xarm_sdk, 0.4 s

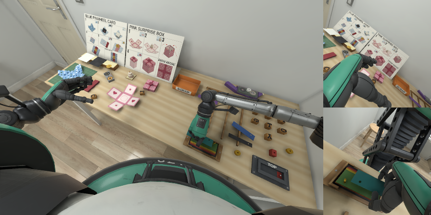R 290 -157 55, -5 -14 -99, -94 35 0, 20, tips 17 23 107, 17 71 108, 6 45 63, -10 43 56, -22 42 51. L 349 321 285, 43 -84 -34, -90 -44 -4, 96, tips 15 12 123, 21 -106 124, 4 -106 125, -13 -107 122, -28 -104 102. Base. Camera 80 8 618, 55 7 -84, 12 -99 0
right.set_servo_cartesian([289.7, -156.8, 54.7, -179.8, -8.3, -110.3])
right.set_gripper_position(181)
right.move_thumb(16.8, 22.7, 106.7)
right.move_index(16.7, 71.0, 107.9)
right.move_middle(6.4, 45.3, 62.5)
right.move_ring(-10.5, 42.6, 55.7)
right.move_little(-22.0, 41.7, 50.7)
left.set_servo_cartesian([349.4, 321.0, 285.2, -174.0, -70.3, -69.5])
left.set_gripper_position(850)
left.move_thumb(15.0, 12.0, 123.1)
left.move_index(21.1, -105.6, 124.2)
left.move_middle(4.0, -106.2, 125.3)
left.move_ring(-12.6, -106.9, 121.5)
left.move_little(-28.1, -104.4, 102.2)
base.move(0.0, 0.0, 0.0)

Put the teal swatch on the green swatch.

right.set_servo_cartesian([284.1, -185.5, 46.1, -180.4, -13.0, -109.5])
right.set_gripper_position(48)
right.move_thumb(16.3, 26.2, 105.7)
right.move_index(16.8, 67.4, 106.8)
right.move_middle(6.4, 44.1, 65.9)
right.move_ring(-10.5, 41.5, 59.1)
right.move_little(-21.3, 40.7, 53.3)
